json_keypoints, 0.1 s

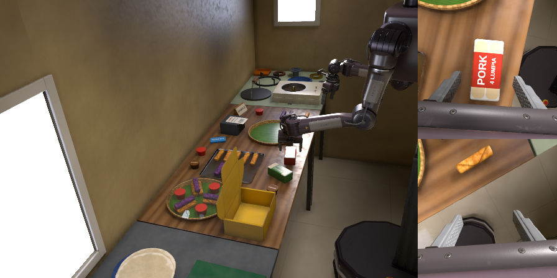R 492 -281 948, 16 -3 -99, -12 -99 1, 82. L 469 205 875, 16 -34 -93, -91 -42 0, 86. Base. Camera -306 1673 1853, 59 -66 -48, -78 -62 -9
{"right": {"points": [472.5, -277.8, 1066.2, 497.8, -230.3, 947.4, 485.9, -332.0, 948.3]}, "left": {"points": [450.2, 246.0, 986.2, 421.1, 182.7, 875.1, 517.1, 227.1, 875.0]}, "base": [0.0, 0.0, 0.000]}

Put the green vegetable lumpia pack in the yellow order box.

{"right": {"points": [472.0, -277.9, 1066.2, 497.4, -230.3, 947.4, 485.5, -331.9, 948.3]}, "left": {"points": [452.2, 240.2, 970.4, 423.0, 176.9, 859.3, 519.1, 221.3, 859.2]}}
